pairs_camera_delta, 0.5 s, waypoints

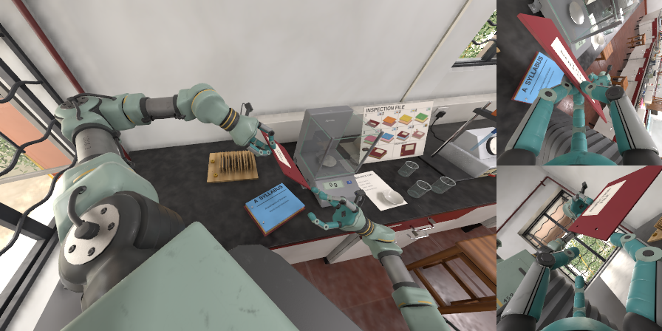R 225 102 511, -83 -54 -12, -44 51 74, 69, tips 0 -8 147, 50 31 146, -51 30 147. L 70 -56 539, 75 42 51, 65 -63 -43, 0, tips 0 10 146, 5 -4 146, -6 -4 145. Base. Head 43 45. Camera 1529, 0 -70 -71

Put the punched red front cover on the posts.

R: position x=+0 y=+0 z=+0 grip=-1 thumb thumb_x=+0 thumb_y=+0 thumb_z=+0 index index_x=+0 index_y=-1 index_z=+0 middle middle_x=+0 middle_y=+0 middle_z=+0 | L: position x=-25 y=+72 z=-72 rotation rx=-0.6 ry=+28.2 rz=+16.6 grip=+26 thumb thumb_x=+0 thumb_y=-24 thumb_z=-15 index index_x=-26 index_y=+16 index_z=-24 middle middle_x=+27 middle_y=+17 middle_z=-23 | base forward=+0 left=+0 turn_left=+0.0
